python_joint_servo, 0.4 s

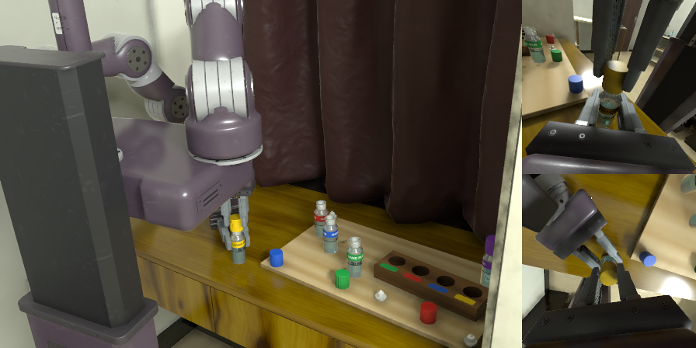R joints -31 41 38 115 0 -14 -166, 261 -69 112, -1 -1 -100, 28 -96 0, 29. L joints -17 89 43 30 -122 -84 -164, 259 -70 55, -70 -66 -27, -69 73 0, 33. Torso joints 828. Base. Camera -734 -704 770, 79 44 -42, 46 -88 -6
right.servo_j([-0.541, 0.719, 0.657, 2.014, 0.008, -0.241, -2.894])
right.gripper.move(0.029)
left.servo_j([-0.304, 1.553, 0.745, 0.528, -2.136, -1.462, -2.862])
left.gripper.move(0.033)
torso.move(0.828)
base.move(0.000, 0.000, 0.000)

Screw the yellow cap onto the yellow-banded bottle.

right.servo_j([-0.546, 0.722, 0.660, 2.013, 0.012, -0.247, -2.893])
right.gripper.move(0.024)
left.servo_j([-0.304, 1.554, 0.744, 0.528, -2.136, -1.463, -2.863])
left.gripper.move(0.030)
